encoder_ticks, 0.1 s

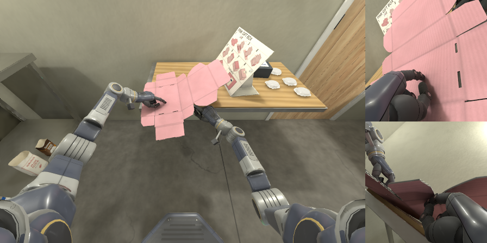R joints 27 29 -38 56 128 -44 -112, 646 -75 768, 61 61 -51, 35 36 86, 0, tips 33 78 94, 27 104 123, 6 41 64, -10 38 58, -22 37 54. L joints 24 65 -51 34 93 -62 -69, 692 165 767, 14 -22 -96, -52 81 -26, 0, tips 33 -78 94, 28 -118 118, 5 -40 64, -10 -38 59, -22 -38 55. Torso joints 455. Base. Head 0 49. Camera 109 0 1314, 66 0 -75, 0 -100 0
2356,2379,1615,2690,3501,1550,778,0,33,78,94,27,104,123,6,41,64,-10,38,58,-22,37,54,2325,2782,1463,2436,3103,1343,1262,0,33,-78,94,28,-118,118,5,-40,64,-10,-38,59,-22,-38,55,455,0,0,2048,2047,2603

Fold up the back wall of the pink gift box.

2348,2462,1546,2686,3441,1587,911,0,33,78,94,29,111,120,6,41,64,-10,38,58,-21,37,54,2314,2786,1451,2422,3089,1344,1268,0,33,-78,95,28,-105,123,5,-39,64,-10,-38,59,-22,-38,55,455,0,0,2048,2048,2603
